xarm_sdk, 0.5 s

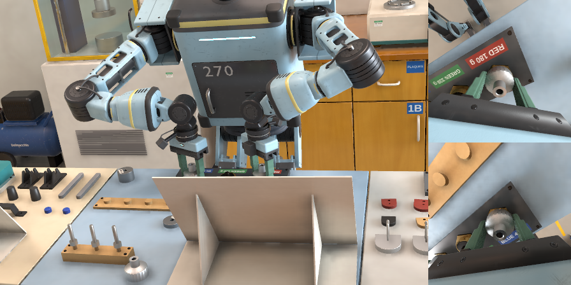R 328 -101 34, 0 0 -100, -43 -90 0, 55. L 325 110 36, 0 0 -100, 65 76 0, 55. Base. Camera 1873 500 862, -87 -29 -41, -27 96 -12
right.set_servo_cartesian([328.5, -100.9, 34.4, -179.9, 0.3, -25.7])
right.set_gripper_position(428)
left.set_servo_cartesian([325.4, 109.8, 35.8, -180.0, -0.1, 139.1])
left.set_gripper_position(429)
base.move(0.0, 0.0, 0.0)

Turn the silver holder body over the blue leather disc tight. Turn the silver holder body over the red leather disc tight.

right.set_servo_cartesian([328.4, -100.8, 34.3, -180.0, 0.3, -27.3])
right.set_gripper_position(528)
left.set_servo_cartesian([325.7, 109.6, 35.8, -180.0, 0.0, 138.0])
left.set_gripper_position(528)
